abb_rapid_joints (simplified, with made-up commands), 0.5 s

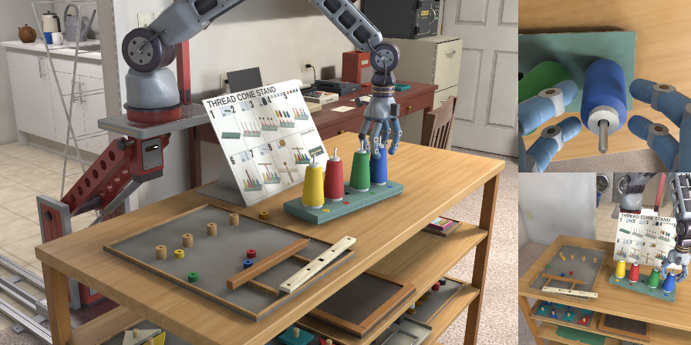R joints -24 53 81 -1 47 -55, 812 269 121, 1 -1 -100, 17 99 -1, 43, tips 19 -30 147, 18 29 147, -18 29 146, -18 -30 146. Torso joints 535. Base. Camera 1521 -1093 564, -61 73 -32, 77 64 0
MoveAbsJ [-24.2,52.6,80.7,-1.0,46.5,-55.3], v10, fine, tool0;
g_MoveTo 43.4;
Set_thumb [18.7,-29.9,146.6];
Set_index [18.4,29.4,146.6];
Set_middle [-18.4,29.3,146.2];
Set_ring [-18.4,-30.0,146.4];
Set_torso [534.9];
Set_base [0.0,0.0,0.0];

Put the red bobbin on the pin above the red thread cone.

MoveAbsJ [-23.5,46.6,80.6,-0.9,52.6,-56.1], v150, fine, tool0;
g_MoveTo 26.7;
Set_thumb [18.7,-20.7,146.6];
Set_index [18.4,20.7,146.5];
Set_middle [-18.4,22.5,146.1];
Set_ring [-18.4,-21.5,146.4];
Set_base [-0.2,0.0,0.0];
